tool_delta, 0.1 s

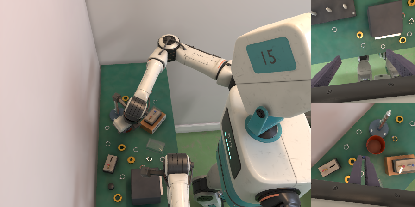R -126 1032 635, -23 94 26, 77 1 64, 9. L 56 963 320, 0 100 0, -5 0 100, 128. Base. Camera 1145, 0 80 60, 100 0 0

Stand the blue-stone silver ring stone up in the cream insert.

R488475501506507485499 L500500500500500500500
